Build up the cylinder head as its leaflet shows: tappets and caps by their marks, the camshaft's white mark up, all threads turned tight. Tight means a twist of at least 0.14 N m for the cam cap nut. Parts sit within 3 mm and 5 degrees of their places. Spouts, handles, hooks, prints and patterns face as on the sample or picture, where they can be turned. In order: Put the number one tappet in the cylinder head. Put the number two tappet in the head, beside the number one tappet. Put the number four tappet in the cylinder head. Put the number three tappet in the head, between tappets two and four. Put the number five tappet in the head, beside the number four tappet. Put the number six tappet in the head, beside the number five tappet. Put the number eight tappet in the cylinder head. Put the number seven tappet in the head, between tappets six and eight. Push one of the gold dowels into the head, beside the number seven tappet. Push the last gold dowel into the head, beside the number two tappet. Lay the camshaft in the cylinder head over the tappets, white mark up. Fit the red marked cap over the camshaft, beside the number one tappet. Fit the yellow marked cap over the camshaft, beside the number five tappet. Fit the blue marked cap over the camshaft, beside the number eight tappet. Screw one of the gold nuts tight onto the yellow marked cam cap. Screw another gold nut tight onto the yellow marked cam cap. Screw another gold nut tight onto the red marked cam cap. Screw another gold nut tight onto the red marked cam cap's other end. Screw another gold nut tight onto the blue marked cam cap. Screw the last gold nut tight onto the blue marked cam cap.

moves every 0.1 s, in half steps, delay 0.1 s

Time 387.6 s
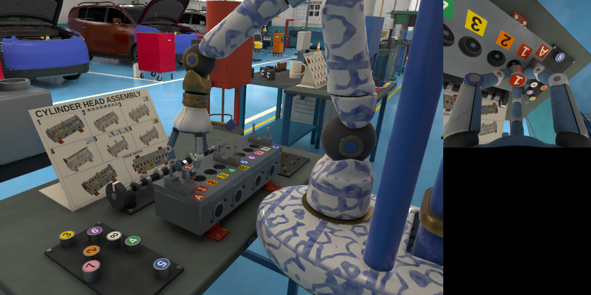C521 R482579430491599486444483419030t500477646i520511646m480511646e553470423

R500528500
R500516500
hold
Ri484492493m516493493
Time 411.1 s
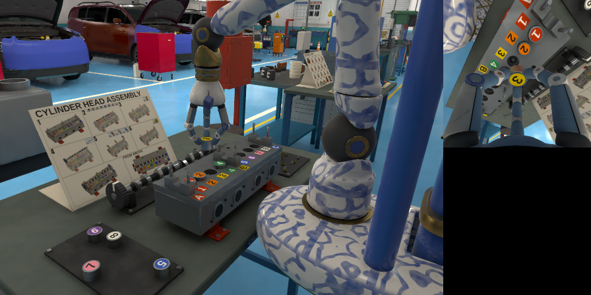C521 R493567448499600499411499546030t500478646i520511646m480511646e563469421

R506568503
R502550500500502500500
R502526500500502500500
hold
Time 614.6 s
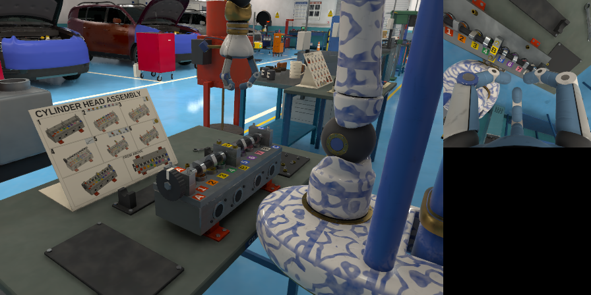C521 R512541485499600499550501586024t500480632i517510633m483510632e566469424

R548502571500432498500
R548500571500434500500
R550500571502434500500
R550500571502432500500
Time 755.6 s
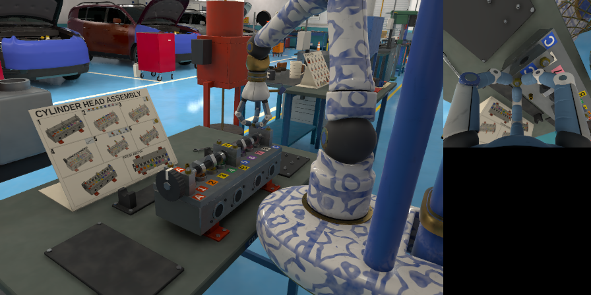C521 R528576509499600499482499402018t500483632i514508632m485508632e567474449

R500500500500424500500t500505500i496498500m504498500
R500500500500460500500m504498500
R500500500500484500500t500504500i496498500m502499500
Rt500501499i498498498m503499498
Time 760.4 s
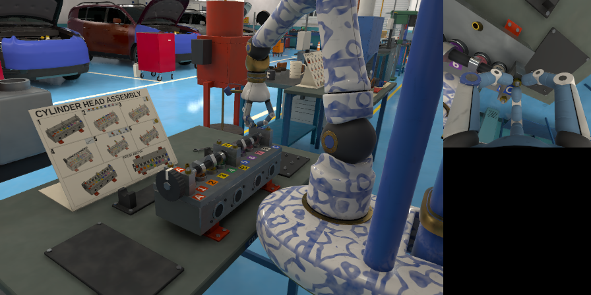C521 R528577509500600500547500588017t500484632i514509632m485508632e559474444

R502500500500388500500
R500500500500386500500
R500500500500386500500
R500500500500386500500
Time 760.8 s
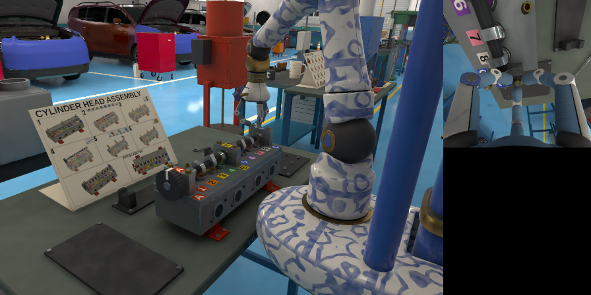C521 R528577509499600500466500594019t500483632i515509633m485509633e560474445

R500500500500386498500
R500500500500386498500
R500500500500386500500
R500500500498388500500e515502508
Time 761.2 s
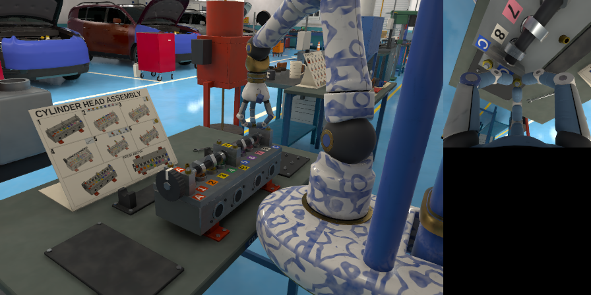C521 R528577509499600500408499538019t500483632i515509633m485509633e562474446

R500500500500386500500
R500500502500386500500
R500498500500388500500
R500498500500386498500
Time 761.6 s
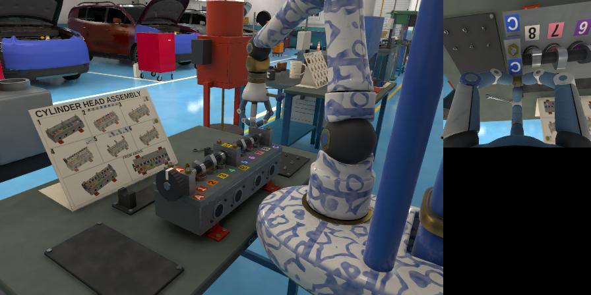C521 R528577509499600499410499457019t500483632i515509633m485509633e564474447

R500500500500388500500
R500500500500388500500
R500500500500386500500
R500500500500386500500
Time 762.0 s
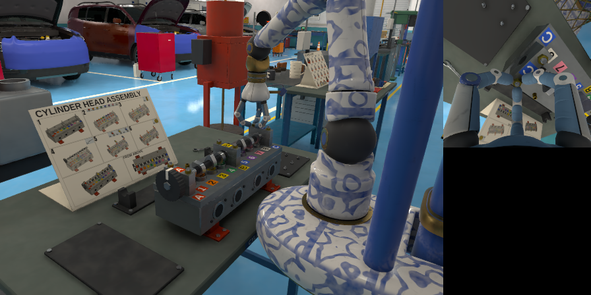C521 R528577509499600499471499404019t500483632i515509633m485509633e566474448

R500500500500392500500t500503500i497498500m502498500
R500500500500424500500t500505500i496497500m504497500e515502508
R500500500500460500500i495497500m505497500
Rt500499500i499499500m505498500
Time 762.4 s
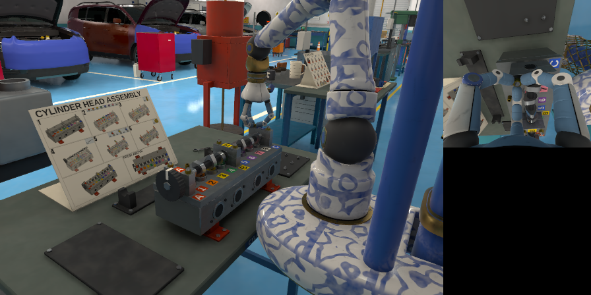C521 R528577509499600499535500406013t500486633i512508633m487507633e569475450

R500500500500496500500t500501498i497498497m503499497
Rt500505497i493495494m507496494
Rt500508495i489493491m510495491
R500500500500508500500m511494492
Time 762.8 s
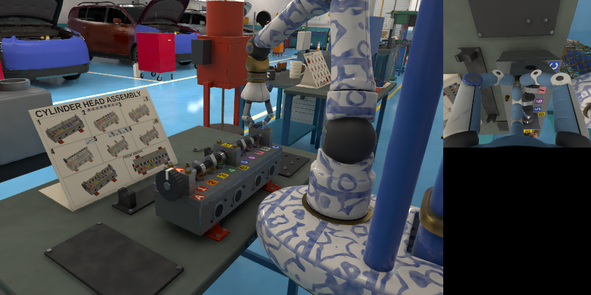C521 R528577509499600499539500408011t500487632i511507632m488506632e569475450

R500500500500548500500i490494493
R500500500500588500500t500505497i492496494m508496494
R500500500500608500500t500504498i492497496m507497496
R500498500500614500500t500505497i491496495m507496495
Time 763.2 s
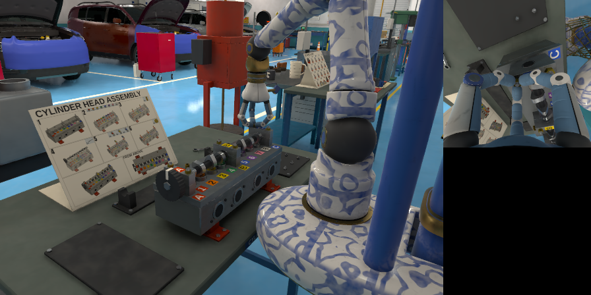C521 R528577509499600499497499400009t500488631i511506632m489507631e568475449

R500498500500614500500i491496494m508494494
R500500500500612500500t500506496i490496493
R500500500500614500500
R500500500500614500500m507493494
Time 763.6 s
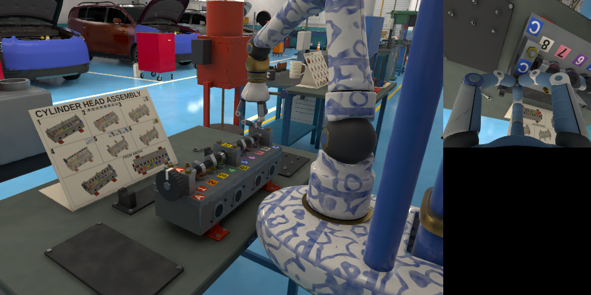C521 R528577509499600499424499435008t500488631i511505632m490507631e565474448

R500500500500614500500
R500500500500614500500
R500500500500614500500
R500500500500614500500
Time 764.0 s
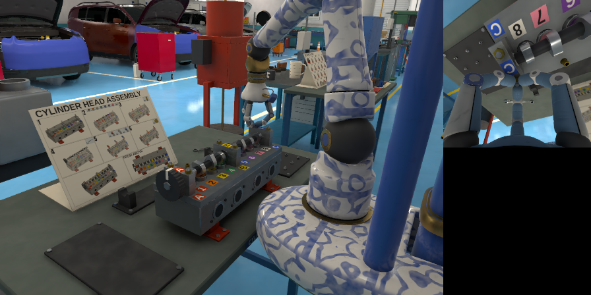C521 R528577509499600499401499513008t500488631i511505632m490507631e563474447

R500500500500614500500
R500500500500612500500
R500500500500612500500
R500500500500614500500
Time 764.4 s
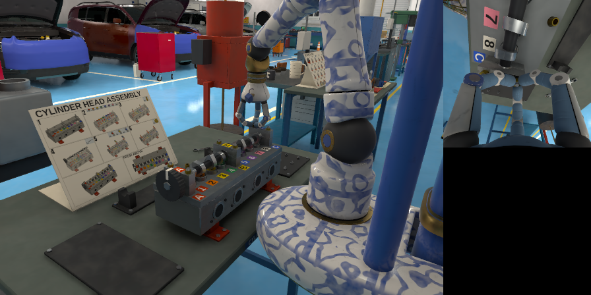C521 R528577509499600499443500582008t500488631i511505632m490507631e561474446

R500500500500614500500i490498494m507492494
R500500500500614500500
R500500500502612500500
R500500500502614500500
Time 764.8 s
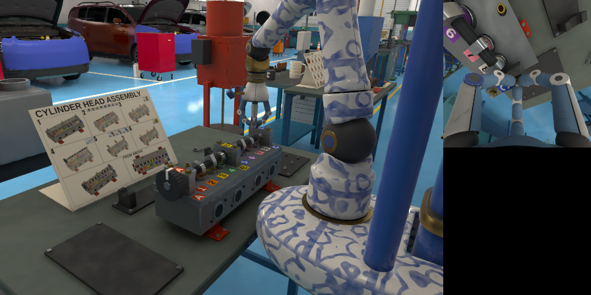C521 R528577509500600499523501597008t500488631i510506632m489506631e559474445

R500500500500614500500
R500500500500614500500
R500500500500614500500
R500500498500612500500
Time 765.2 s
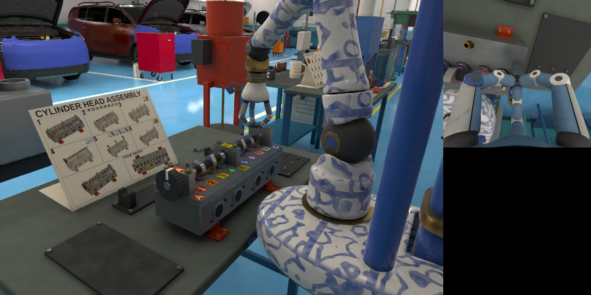C521 R528577509500600500588500548008t500488631i510506632m489506632e557474444

R500500498500612500500e500500498
R500500498500614500500
R500500500500614500500
R500500500500608500500t500504497i492497495m505494495
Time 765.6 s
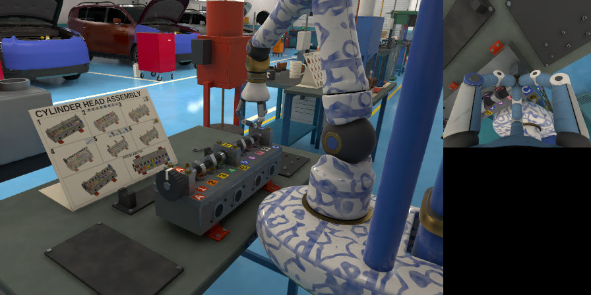C521 R528577509499600499595500467008t500488631i510506632m489506631e556474444

R500500500500574500500t500501499i497499498m502498498
R500500498500532500500t500499500i501500500m500501500
R500500500500470500500t500499500i501501500m499501500
R500500500500416500500t500498500i501501500m498501500
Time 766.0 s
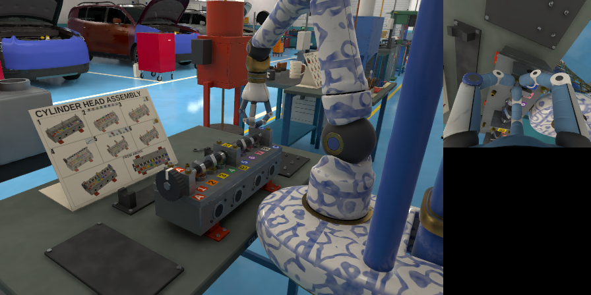C521 R528577509499600499574500432011t500487632i512506632m489506632e555474443

R500500500500392500500t500498500i502501500m498501500
R500498500500386500500t500498500m498501500
R500498500500386500500
R500500500500388500500
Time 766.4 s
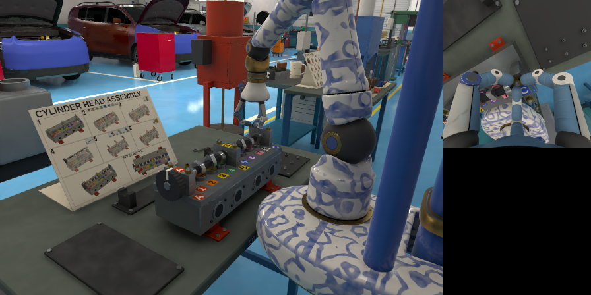C521 R528577509500600499600500504016t500484632i513508632m486507632e556474444

R500500500500388500500i501501500m499501500
R500500500500386500500
R500500500500386500500t500499501m499501501
R500500500500386500500
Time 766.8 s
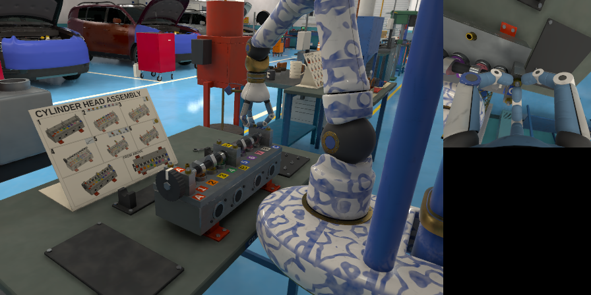C521 R528577509500600499564500577017t500484632i514508632m485508632e557474444

R500500500500386500500
R500500500500386500500
R500500500498388500500
R500500500498388500500e515500508
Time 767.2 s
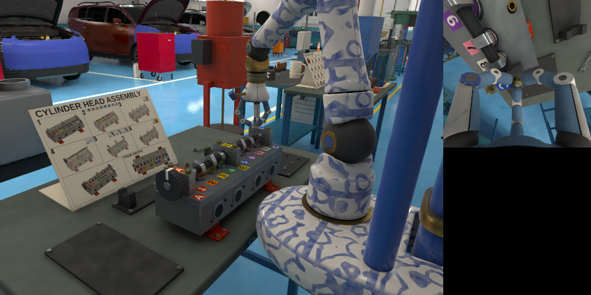C521 R528577509500600500486500599018t500483633i514508632m485508633e559474445

R500500500500388500500
R502500500500388500500
R500498500500386500500
R500500502500386500500
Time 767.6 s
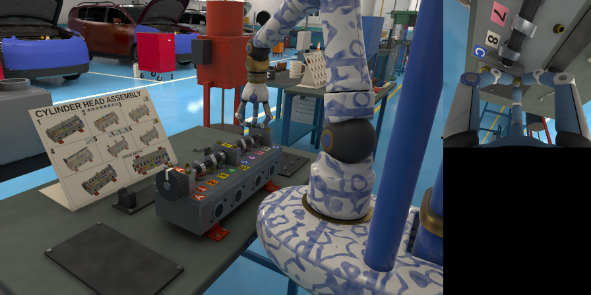C521 R528577509499600500418500557018t500483633i514508632m485508633e562474446

R500500500500388500500
R500500500500386500500
R500498500500386498500
R500500500500386498500
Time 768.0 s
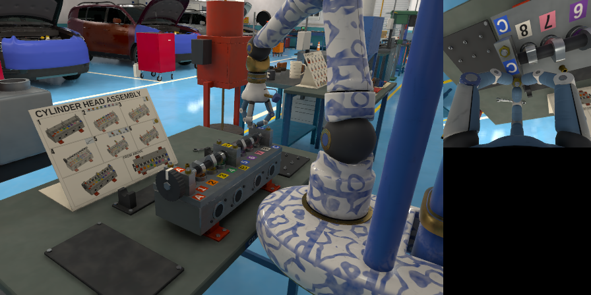C521 R528577509499600500403499476018t500483633i514508632m485508633e563474447

R500500500500388500500
R500500500498388500500
R500500500500388500500
R500500500500386500500e517504510
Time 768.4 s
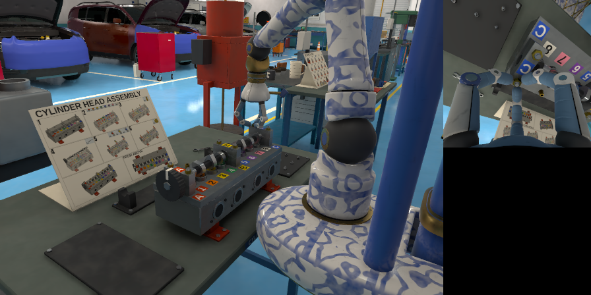C521 R528577509499600499452499413018t500483633i514508632m485508633e565474448

R502500500500386500500
R502500502500394500500t500503500i498499500m503499500
R500500500500426500500t500505500i496498500m505498500
R500500500500460500500t500505500
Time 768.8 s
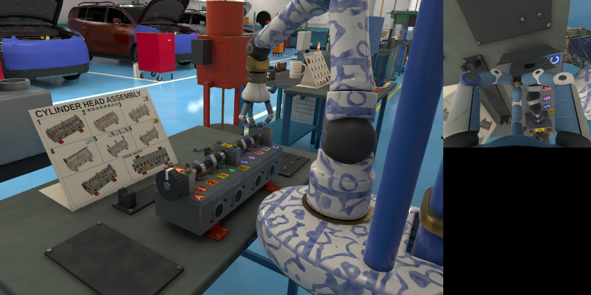C521 R528577509499600499528500404016t500485633i514508632m486508633e568475450

R500500500500484500500t500502500i496498500m501500500
Rt500501499i498499499m503498498
Rt500504497i495496496m507496495
Rt500507495i492495493m510494492
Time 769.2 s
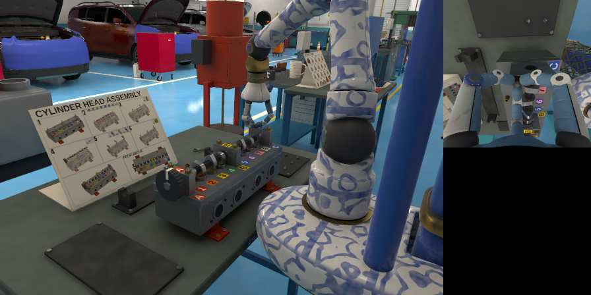C521 R528577509499600499539500408012t500487633i511507633m487507633e569475450

R500500500500508500500t500505497i493496495m508496495
R500500500500546500500
R500498500500588500500t500504497i494497496
R500498500500610500500t500505497
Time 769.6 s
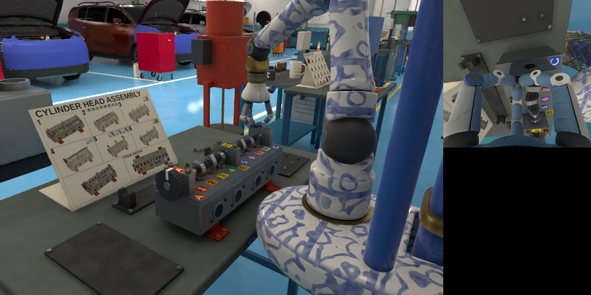C521 R528577509499600499517499401010t500488632i511506632m489507632e568475450

R500498500500614500500t500505496i492496494m508495494
R500498500500612500500t500506496i491495494m509494494
R500498500500612500500i491495493m510494493
R500498500500614500500
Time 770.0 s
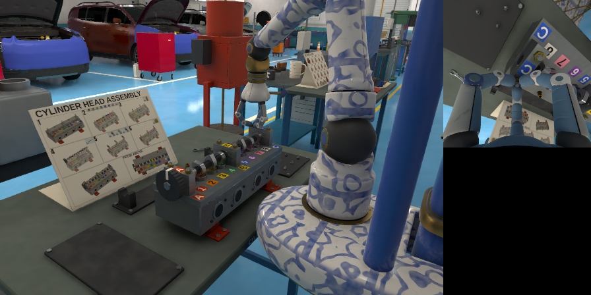C521 R528577509499600499439499421009t500488632i510507632m489506632e566474448

R500498500500614500500i491494493
R500498500500614500500
R500498500500614500500
R500498500500614500500
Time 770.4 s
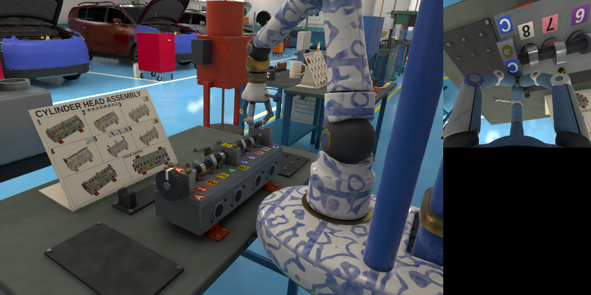C521 R528577509499600499400499492009t500488632i510507632m489505632e563474447

R500498500500612500500
R500498500500612500500
R500498500500614500500
R500498500500614500500
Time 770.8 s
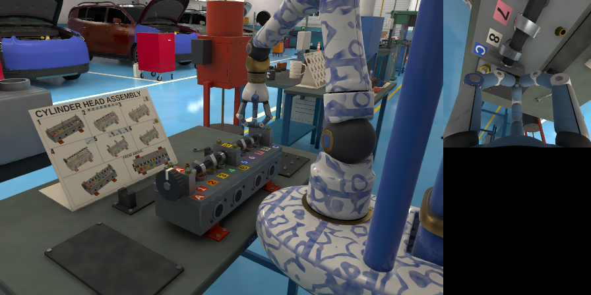C521 R528577509499600499427500569009t500488632i510507632m489505632e561474446

R500498500500612500500
R500498500500612500500
R500498500500614500500i492493493m510497493
R500498500500614500500
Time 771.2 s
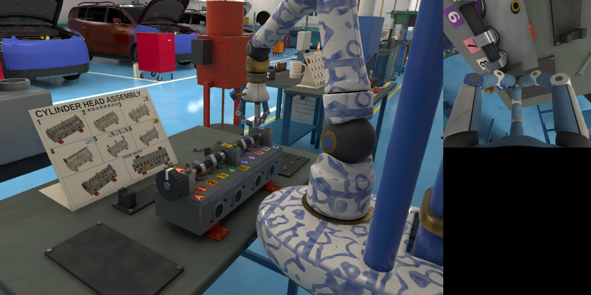C521 R528577509499600499502501600009t500488632i510507632m489505632e559474445

R500498500500614500500
R500498500500614500500
R500498500500612500500
R500498500500614500500
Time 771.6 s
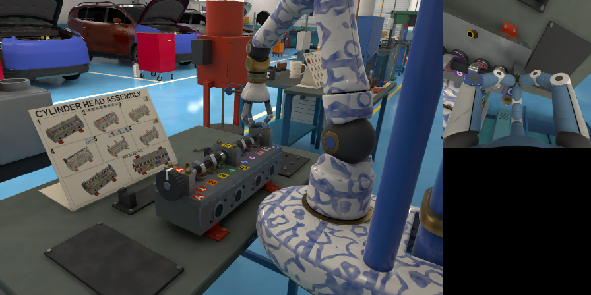C521 R528577509499600499575501566009t500488632i510506632m489506632e557474444

R500498500500614498500e498500498
R500498500500614498500
R500498500500614500500
R500498498500612500500
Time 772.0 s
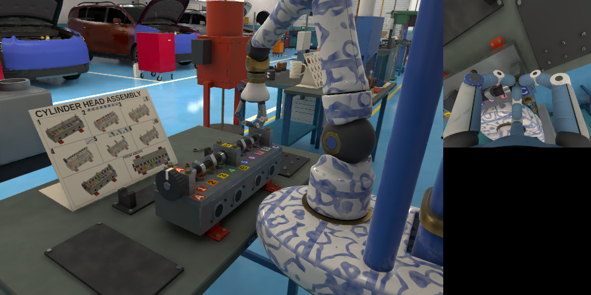C521 R528577509500600499599500488009t500488632i511506632m489506632e556474444

R500498498500608500500t500505497i494495495m507497496
R500498500500576500500t500502499i498498498m502499499
Rt500499500i500501500m499500500
R500498500500470498500i501501500
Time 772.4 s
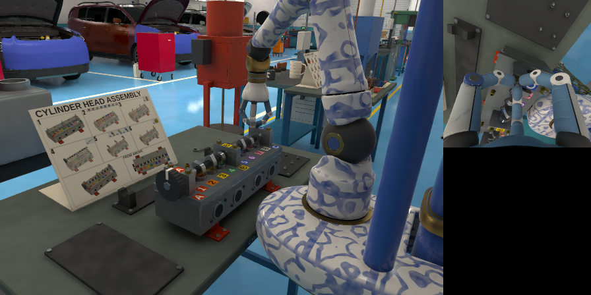C521 R528577509499600499572500431010t500488632i511506632m489507632e555474443

R500500500500418500500t500498500i501501500m498501500
R500500500500392500500t500497500i502501500m498501500
R502500500500388500500i502501500
R500500500500386500500
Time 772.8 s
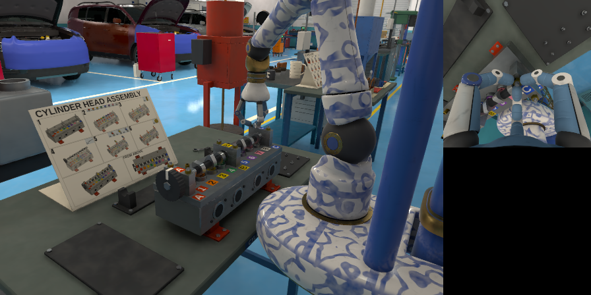C521 R528577509500600499598500482015t500485632i513508632m487507632e555474444

R500500500500386500500m499501500
R500498500500388500500t500499500m499501500
R500498500500388502500i501500500
R500500500500388502500
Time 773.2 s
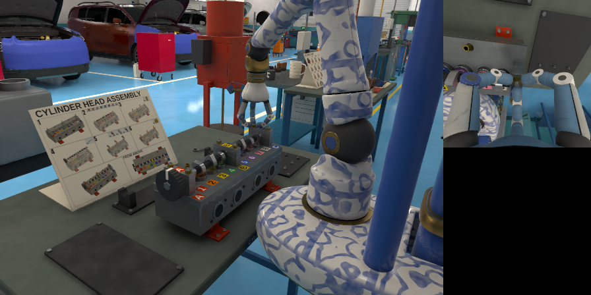C521 R528577509500600499579500561017t500483632i514508632m486508632e557474444

R500500500500388500500
R500500500500388500500
R500500500500388500500i500501500
R500500500500386500500e515500506
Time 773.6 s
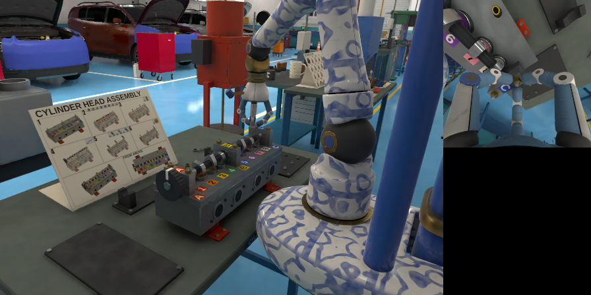C521 R528577509499600500509500600018t500483632i515508632m486508632e559474444

R500500500500388498500
R502500500500388500500
R500500500500388500500
R500500500500388500500
